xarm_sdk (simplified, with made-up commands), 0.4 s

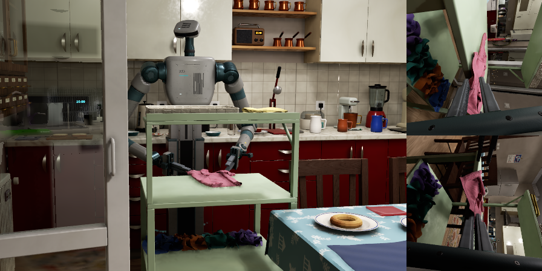R 386 -64 815, 72 67 -16, 21 0 98, 4. L 378 158 825, 83 -50 -23, 27 0 96, 24. Base. Camera 2793 -467 1301, -97 20 -12, 20 98 1
right.set_servo_cartesian([385.5, -64.1, 815.3, 99.2, -8.3, 131.7])
right.set_gripper_position(24)
left.set_servo_cartesian([378.4, 158.2, 825.1, 103.6, 8.0, 60.8])
left.set_gripper_position(159)
base.move(0.0, 0.0, 0.0)

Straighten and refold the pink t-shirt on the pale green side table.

right.set_servo_cartesian([386.3, -64.4, 815.5, 98.9, -7.9, 131.7])
right.set_gripper_position(196)
left.set_servo_cartesian([378.5, 158.2, 824.8, 103.6, 8.0, 60.8])
base.move(0.0, 0.1, 0.0)
